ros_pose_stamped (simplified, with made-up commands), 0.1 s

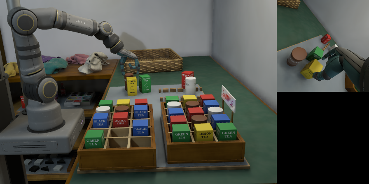R 405 160 112, 0 0 -100, 99 13 0, 32, tips 13 9 104, 13 70 105, 5 37 62. Base. Camera 476 -1046 415, -3 95 -31, 100 2 -4
pose: {position: {x: 0.4047, y: 0.1603, z: 0.1122}, orientation: {x: 0.659, y: 0.752, z: 0.001, w: 0.001}}
gripper: {position: 0.0320}
thumb: {thumb_x: 0.0130, thumb_y: 0.0087, thumb_z: 0.1044}
index: {index_x: 0.0130, index_y: 0.0700, index_z: 0.1054}
middle: {middle_x: 0.0054, middle_y: 0.0366, middle_z: 0.0619}
base: {forward: 0.0000, left: 0.0000, turn_left: 0.000}

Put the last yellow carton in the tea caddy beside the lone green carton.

pose: {position: {x: 0.4046, y: 0.1600, z: 0.1070}, orientation: {x: 0.659, y: 0.752, z: 0.001, w: 0.001}}
gripper: {position: 0.0316}
thumb: {thumb_x: 0.0129, thumb_y: 0.0090, thumb_z: 0.1044}
index: {index_x: 0.0129, index_y: 0.0698, index_z: 0.1054}
middle: {middle_x: 0.0055, middle_y: 0.0370, middle_z: 0.0615}
base: {forward: 0.0000, left: 0.0001, turn_left: 0.000}
